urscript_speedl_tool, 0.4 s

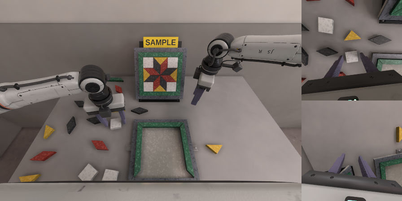R 220 441 355, 0 100 0, -37 0 -93, 56. L -161 473 238, -1 100 1, 98 1 18, 69. Base. Head 0 53. Camera 496, 0 79 61, 100 0 0

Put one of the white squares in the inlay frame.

speedl(in_tool([0.000, 0.000, 0.000, 0.00, 0.00, 0.00]), a=5) # right
rq_move(144) # right
speedl(in_tool([0.000, 0.000, -0.005, 0.00, 0.00, 0.00]), a=5) # left
rq_move(182) # left
set_base([0.000, 0.000, 0.000])
set_head([0.00, 0.00])
